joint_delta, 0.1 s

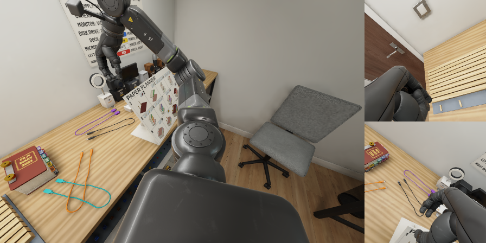R joints 88 80 -43 97 -92 110 -149, 374 -465 349, -21 17 -96, 95 -22 -24, 31, tips 15 24 125, 24 70 125, 6 70 125, -10 40 66, -21 39 59. L joints 86 49 -40 114 70 -112 48, 448 251 349, 0 0 -100, -100 -1 0, 0, tips 21 -44 80, 17 -48 125, 6 -44 75, -10 -40 66, -22 -39 60. Torso joints 286. Base. Head -77 44. Camera 32 -80 560, 13 -70 -70, -97 -22 4

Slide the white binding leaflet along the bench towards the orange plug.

R501500500500500500501499t500500500i500500500m500500500r500500499l500500500 L500501500500500500500500t499500500i500499500m500500501r500500501l500500500 B487448500
